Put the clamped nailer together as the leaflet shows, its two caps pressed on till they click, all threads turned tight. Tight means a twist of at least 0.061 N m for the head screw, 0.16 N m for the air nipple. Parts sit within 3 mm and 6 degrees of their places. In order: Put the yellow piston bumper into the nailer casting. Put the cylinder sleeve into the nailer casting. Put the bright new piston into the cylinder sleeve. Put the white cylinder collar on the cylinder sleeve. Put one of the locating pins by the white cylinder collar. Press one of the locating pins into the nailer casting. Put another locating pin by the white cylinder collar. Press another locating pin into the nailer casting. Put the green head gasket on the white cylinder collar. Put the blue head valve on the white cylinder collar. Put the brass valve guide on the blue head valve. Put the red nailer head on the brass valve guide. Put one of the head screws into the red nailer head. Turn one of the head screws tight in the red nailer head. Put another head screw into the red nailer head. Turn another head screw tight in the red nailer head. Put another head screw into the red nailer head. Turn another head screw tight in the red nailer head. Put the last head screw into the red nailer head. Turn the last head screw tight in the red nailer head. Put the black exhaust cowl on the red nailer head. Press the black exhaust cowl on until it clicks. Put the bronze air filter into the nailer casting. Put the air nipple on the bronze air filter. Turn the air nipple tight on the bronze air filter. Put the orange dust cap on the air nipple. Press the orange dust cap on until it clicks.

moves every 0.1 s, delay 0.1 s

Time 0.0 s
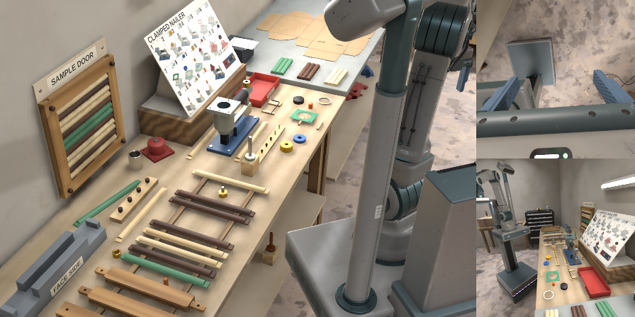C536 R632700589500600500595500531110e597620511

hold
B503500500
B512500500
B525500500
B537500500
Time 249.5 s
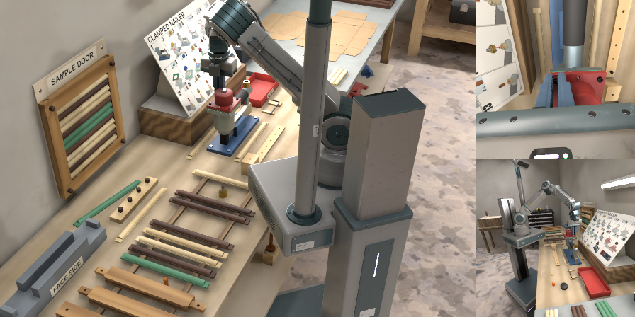C536 R484751676499600500594500466007e498654598

R499500500500446500500
R498499500500445500500e515488509
R498499499500445500500
R498500499500446500500
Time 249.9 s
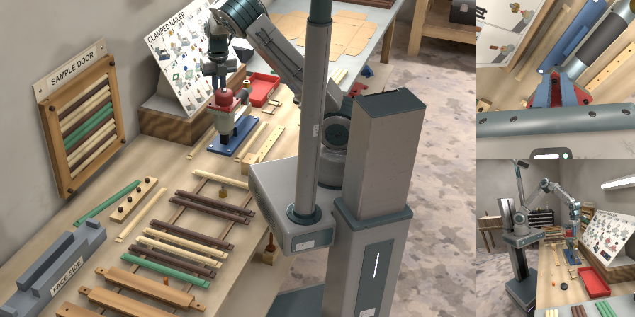C536 R484751676500600500591500541013e503649602

R499500498500446500500e514491508
R499499498500454500487
R499500499500491500500
R500500501500532500500
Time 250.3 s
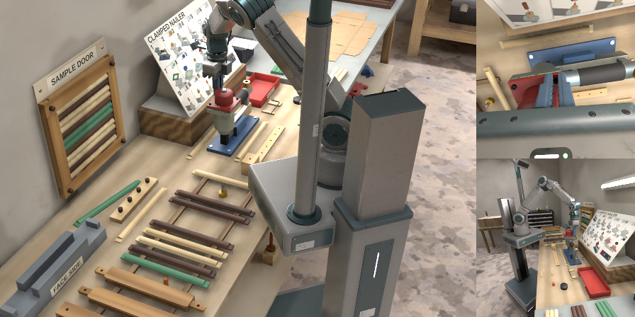C536 R483751675500600500546500589007e509646605

R501500502500553500500e484510490
R502500502500557500500
R502500502501557500500
R503500502501558500500e483512488
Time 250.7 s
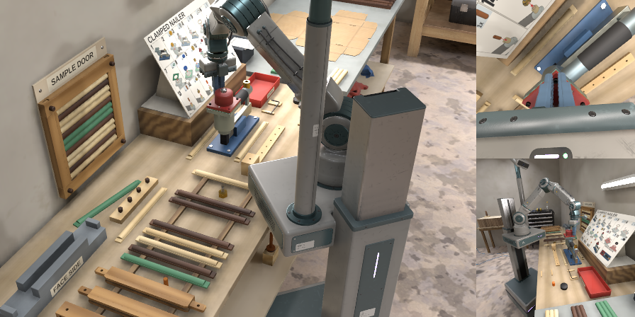C536 R484751675500600499594500535007e504649602

R503500501501558500500
R503500501500550500510
R502500501500511500506e496504497
R501500499500469499500
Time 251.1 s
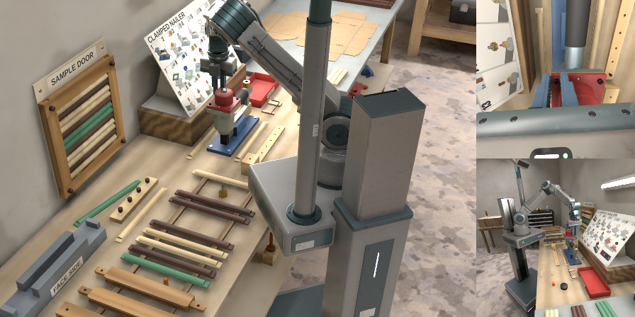C536 R484751676499600500593501464017e498653598

R499499499500447500500
R498499500500443500500
R498500500500442500500e514489509
R497500499500442500500
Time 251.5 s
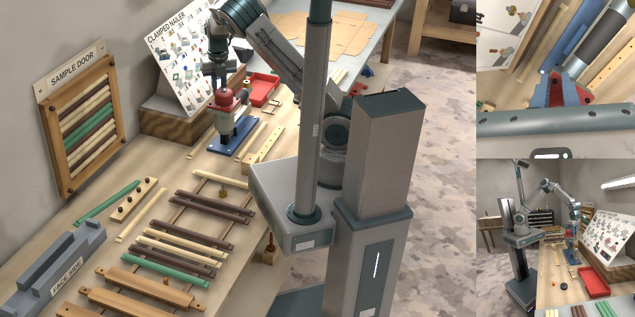C536 R484751676500600500593500536015e503650602

R498500498500443500500
R499499499500451500487
R501499499500489500500e502499500
R501499501500531500500
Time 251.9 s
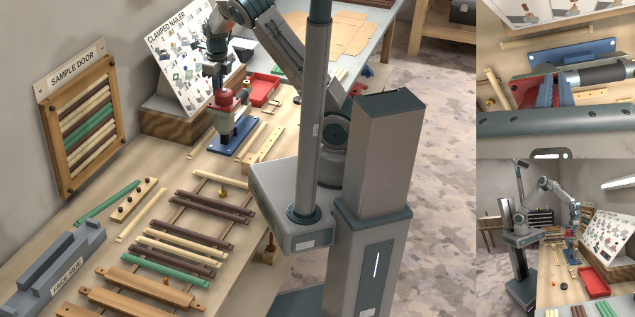C536 R483751675500600500546500589007e509646606

R502499501500553500500
R502499501500558500500e483511489
R503499501500558500500
R503499500500557499500
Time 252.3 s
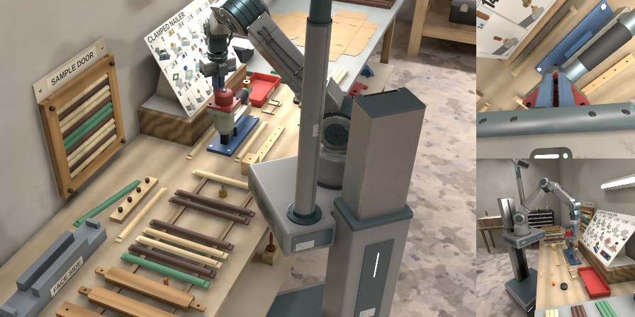C536 R484751676500600500594500535007e504649602

R503499500500557499500e483514489
R503499500500550500510
R502499500500511500505
R500500500500469499500
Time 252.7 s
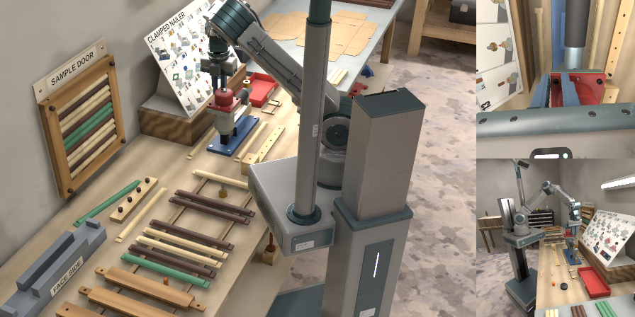C536 R484751676499600500593501464017e498654598

R498500500501447500500e512489507
R498500500500443500500
R498500499500442500500
R498500499500442500500
